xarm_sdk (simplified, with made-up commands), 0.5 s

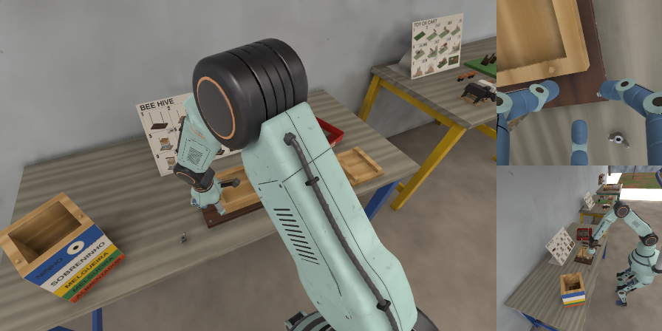R 481 20 846, 14 -18 -97, -59 78 -23, 48, tips 0 -32 146, 28 16 146, -28 16 146. Base. Camera 40 167 1521, 57 -37 -74, -54 -84 0
arm.set_servo_cartesian([481.0, 19.6, 846.2, -166.8, -0.1, -142.9])
arm.set_gripper_position(285)
arm.move_thumb(0.0, -31.7, 146.4)
arm.move_index(27.5, 15.9, 146.3)
arm.move_middle(-27.6, 16.2, 146.4)
base.move(0.0, 0.0, 0.0)

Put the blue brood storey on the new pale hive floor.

arm.set_servo_cartesian([478.2, 141.4, 906.7, -169.8, 0.1, -137.0])
arm.set_gripper_position(286)
arm.move_thumb(0.0, -32.0, 146.7)
arm.move_index(27.5, 16.0, 146.4)
arm.move_middle(-27.5, 16.2, 146.5)
base.move(0.2, 0.0, 0.0)
